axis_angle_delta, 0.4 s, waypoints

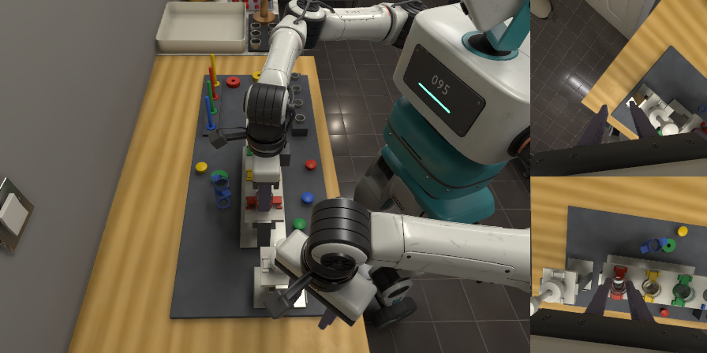R 531 13 162, 0 0 -100, -35 -94 0, 37. L 548 268 195, 0 0 -100, 47 -88 0, 50. Base. Camera 691 401 777, -23 -57 -79, -93 36 2

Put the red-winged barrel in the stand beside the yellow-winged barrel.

right position: 0.0 0.0 -0.9; rotation: 0.29 0.92 0.28 0.1; gripper: 3.2
left position: 0.0 0.0 0.0
